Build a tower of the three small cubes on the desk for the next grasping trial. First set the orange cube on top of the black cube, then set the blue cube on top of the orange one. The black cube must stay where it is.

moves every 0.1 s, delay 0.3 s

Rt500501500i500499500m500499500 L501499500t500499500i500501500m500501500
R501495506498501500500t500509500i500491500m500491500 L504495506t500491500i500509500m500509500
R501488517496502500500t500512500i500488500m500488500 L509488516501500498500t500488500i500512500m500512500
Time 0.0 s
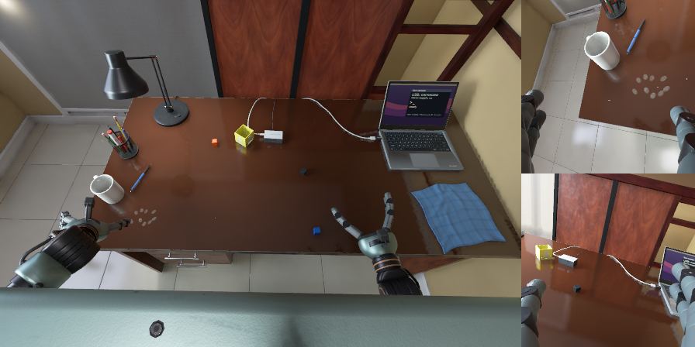C559 R570662319487511598595473516126t500425646i512574647m488574647e580615193 L384665307459575552590542510126t500575645i512426647m488426647e380595207

R500482526492502499500t500511500i500489500m500489500 L515481526501500497500t500489500i500511500m500511500
R498478531489502499500t500508499i500490499m500490499 L520477533501500496500t500492500i500511500m500511500
R496476533487501500500t500507500i500489500m500489500 L523475537501500494500t500493500i500511500m500511500
R493476531486500501500t500506500i500489500m500489500 L524475538500501493500t500494500i500511500m500511500
R489474529485498501500t500506500i500488500m500488500 L524475540500501492500t500494500i500511500m500511500
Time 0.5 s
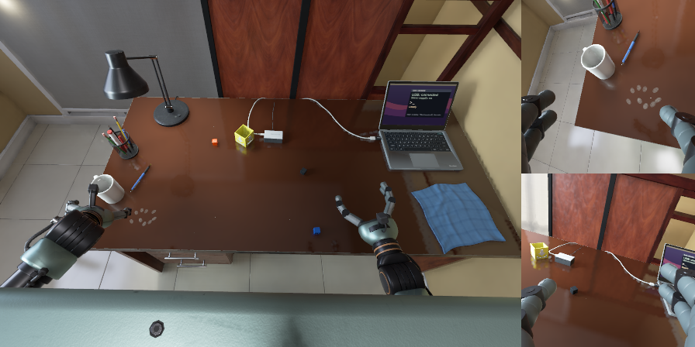C559 R569655329490522597595474516104t500439646i512560647m488560647e581617197 L390658318462576553592538511105t500562646i512440647m488440647e384603213

R488475526486497500500t500507500i500489500m500489500 L523476539500501492500t500494500i500511500m500511500
R489475526486497500500t500508500i500489500m500489500 L523476539500502493500t500493500i500511500m500511500
R489474527486496500500t500508500i500488500m500488500 L523477539500502493500t500492500i500511500m500511500
R489474528486496500500t500509500i500488500m500488500 L522477540499502493500t500491500i500512500m500512500
R490473530487496501500t500509500i500494500m500494500 L522477541499502493500t500491500i500511500m500511500
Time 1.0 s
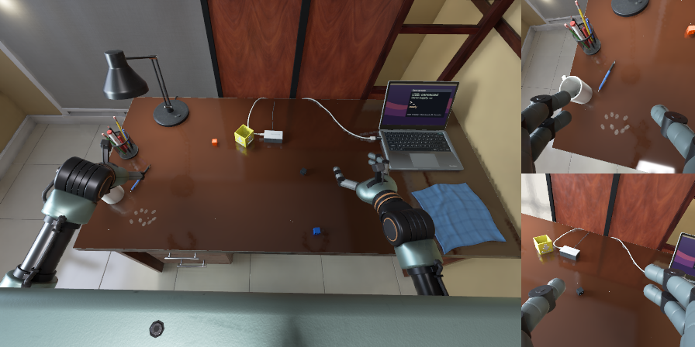C559 R564644343487544589595479524080t500447646i512544647m488544647e582623210 L402646337473580554596526509081t500553646i512455647m488455647e395616229

R491473531487496501500t500509500i500495500m500495500 L522478541500501493500t500491500i500505500m500505500
R492472531488496500500t500511500i500496500m500496500 L522478541500501493500t500491500i500504500m500504500
R492473531489497500500t500501500i500498500m500498500 L522478540499501494500t500489500
R492474531489498501500t500508498i500491498m500491498 L522479540499500495500t500493498i500508498m500508498
R491474531490498501500t500505500i500499500m500499500 L523479540499500495500t500497500i500501500m500501500
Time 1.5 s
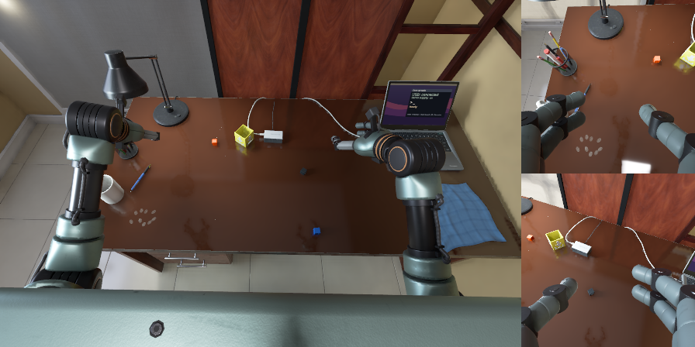C559 R558630360481564574593487536055t500460646i512532647m488532647e577628241 L414634360486583553599513506055t500540646i512469647m488469647e413622255

R491475531491498501500t500509499i500494499m500494499 L523480540499500496500t500498500
R491475531492499501500t500516497i500490498m500490498 L523480540499500497500
R490475532493500500500t500501500i500502500m500502500 L524480540499499497500t500498500
R490476531493500500500t500496501 L525481539500499497500
R489477531494500500500 L525481539500499498500
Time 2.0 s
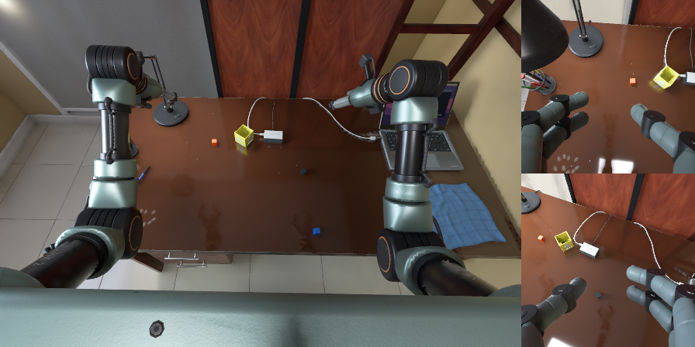C559 R552615379477578559591496541034t500473645i512524646m488524646e566615279 L427623385494586551600504505043t500532646i512471647m488471647e431611286

R489480527495500499500 L525482538500499499500
R490485522496500499500 L526483535501499499500
R494491513497500499500 L523487528
R497495505 L520490522501499500500
L513494512
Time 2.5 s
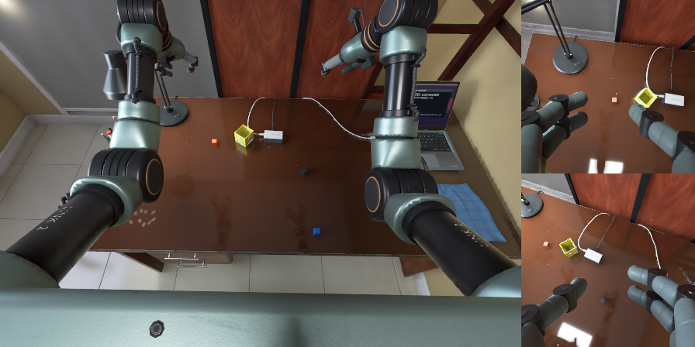C560 R546605394477584549591500542042t500470645i512529646m488529646e559598298 L441614407497587549600500507042t500531646i512471647m488471647e442591303

L505496503
hold
hold
hold
hold
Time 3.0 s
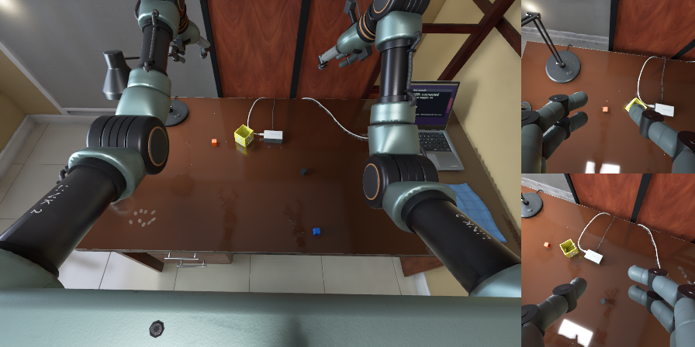C559 R545604396478585548591500542042t500469645i512529646m488529646e558595300 L447611414496587550600500508042t500531646i512471647m488471647e445582308

hold
R501498497 L500498497
hold
L500498497
hold
hold
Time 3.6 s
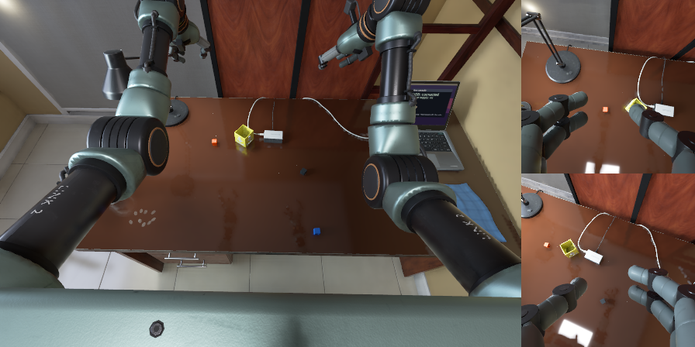C560 R546604396478585548591500542042t500469645i512529646m488529646e558596299 L447611414496587550600500508042t500531646i512471647m488471647e445582307

hold
R500500499 L500501498
R500504498e500503502 L500504498e500501502
R500508498e500508502 L500507498e500506502
R500511499e500511502 L500510498e500509502
R499513499e500513502 L500513499e500511502
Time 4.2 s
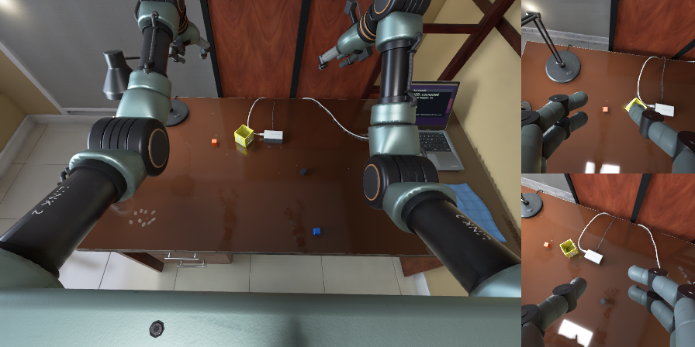C559 R546604396478585548591500542042t500469645i512529646m488529646e558596299 L447611414496587550600500508042t500531646i512471647m488471647e445582308

R499517498e500516501 L500517498e500514502
R500520498e500518501 L500520498e500516501
R500523499e500520500 L500523498e500518501
R500523499e500520500 L500524498e500519501
R500520499e500519501 L499520498e500517501
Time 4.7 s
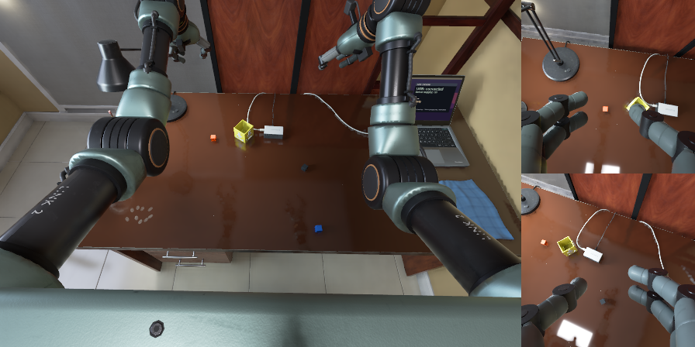C559 R545604396478585548591500542042t500469645i512529646m488529646e558595299 L447611414496587550600500508042t500531646i512471647m488471647e445581308

R500519498e500518501 L499518498e500516502
R500518498e500518501 L500518498e500516502
R500518498e500518501 L500519498e500516502
R500517499e500517502 L500517498e500515502
R500519499e500518501 L500518498e500516502
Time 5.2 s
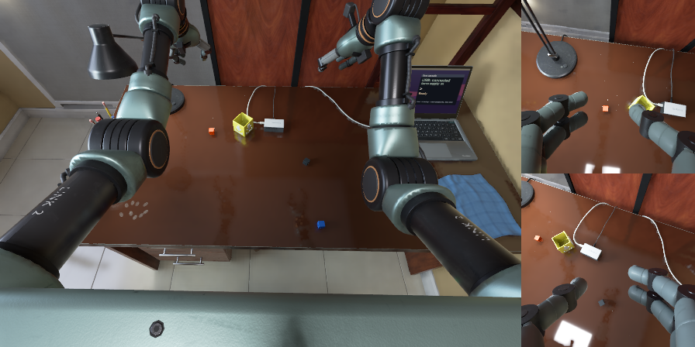C559 R546605396478585548591500542042t500469645i512529646m488529646e558595299 L447613414496587550600500508042t500531646i512471647m488471647e445582307

R500518499e500517501 L500517499e500515502
R500517498e500517501 L500518499e500515502
R500517498e500517502 L500517498e500516502
R500519499e500518501 L500518498e500517501
R500519499e500518501 L500519498e500517501
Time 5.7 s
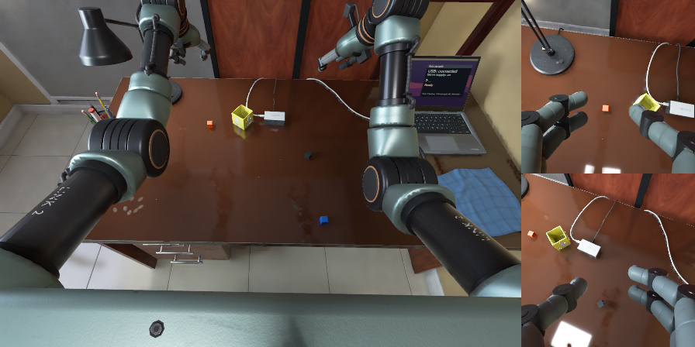C559 R546605396478585548591500542042t500469645i512529646m488529646e558595299 L447613414496587550600500508042t500531646i512471647m488471647e445582307

R500519498e500518501 L500519498e500516502
R500518498e500518501 L500518498e500516502
R500518499e500518502 L500518498e500516502
R500518499e500518502 L500518498e500517502
R500518499e500518502 L500518499e500517502
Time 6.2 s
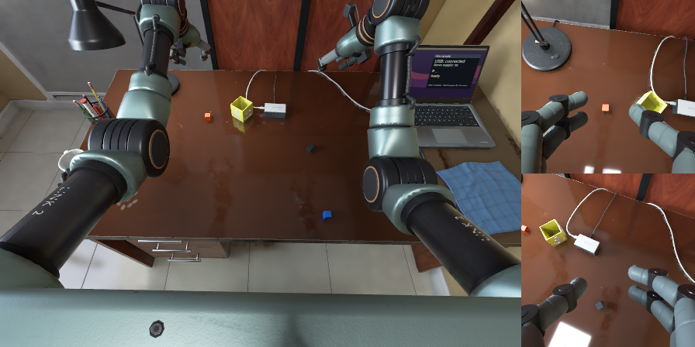C559 R546606396478585548591500542042t500469645i512529646m488529646e558596299 L447613414496587550600500508042t500531646i512471647m488471647e445582307

R500519499e500519501 L500519499e500517502
R500520498e500519501 L499520498e500518501
R500518498e500518501 L499518498e500517501
R500518499e500518501 L500518498e500516502
R500519499e500518501 L500519499e500516502
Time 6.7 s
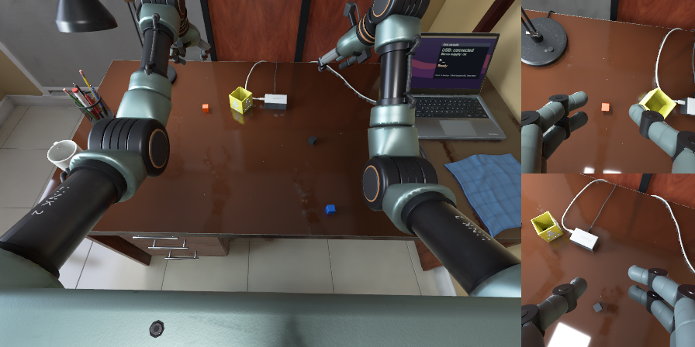C559 R546605396478585548591500542042t500469645i512529646m488529646e558595299 L447613414496587550600500508042t500531646i512471647m488471647e445582308

R500519499e500519501 L500519499e500517502
R500518499e500519501 L500518499e500517502
R499519499e500519501 L500519498e500518501
R499519499e500519501 L500519498e500517501
R500519498e500519501 L500519498e500517501
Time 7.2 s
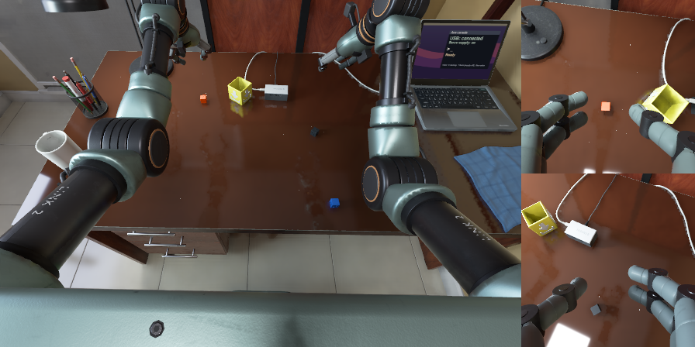C559 R546605396478585548591500542042t500469645i512529646m488529646e558596299 L447613414496587550600500508042t500531646i512471647m488471647e445583308

R500519498e500519501 L500519498e500517501
R500518499e500518501 L500518499e500516501
R500519499e500519501 L500519499e500517501
R500518499e500518501 L500517499e500517502
R500519499e500518501 L500518498e500517501
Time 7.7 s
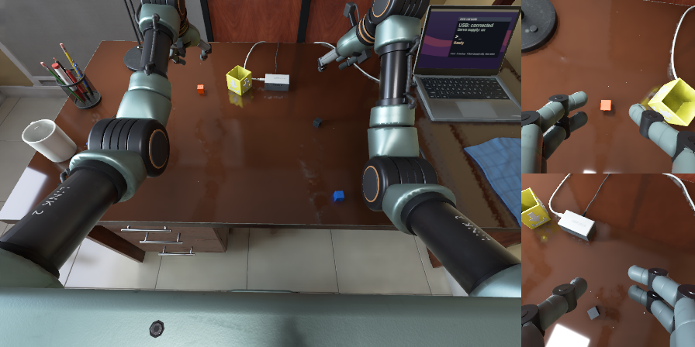C559 R546605396478585548591500542042t500469645i512529646m488529646e558595299 L447613414496587550600500508042t500531646i512471647m488471647e445582308

R500519499e500518501 L500518498e500517501
R500518499e500518501 L500518498e500517501
R500516499e500518502 L500517499e500516502
R500513499e500517503 L500514499e500516502
R500510499e500513503 L500510499e500512502
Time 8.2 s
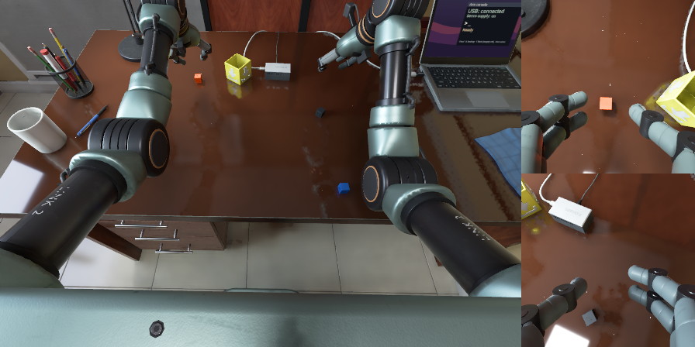C559 R546605396478585548591500542042t500469645i512529646m488529646e558595299 L447613414496587550600500508042t500531646i512471647m488471647e445582308

R500507499e500508501 L500507498e500507501
R500503499e500503501 L500503498e500502501
hold
hold
hold
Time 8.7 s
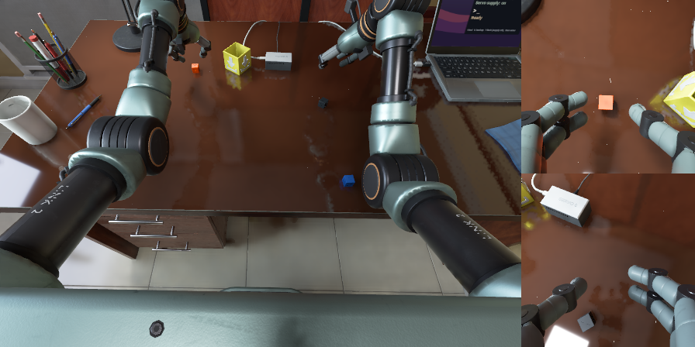C560 R546603396478585548591500542042t500469645i512529646m488529646e558595300 L447611414496587550600500508042t500531646i512471647m488471647e445582308

hold
L498504504t500499500i500501500m500501500
L496509508t500492498i500506498m500506498
L497513506t500496500i500504500m500504500
L499516502t500493499i500506499m500506499
L500514500t500486495i500512497m500512497
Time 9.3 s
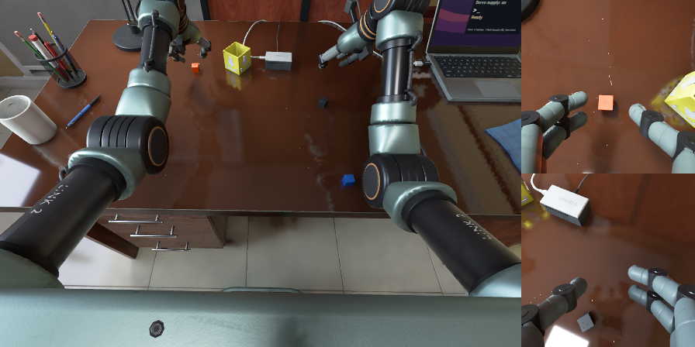C559 R546603396478585548591500542042t500469645i512529646m488529646e558595300 L447612415496587550600500508042t500531646i512471647m488471647e445581309

L500513498t500501500i500499500m500499500
L499510498
L499507499t500508503i500494502m500494502
L500504499
hold
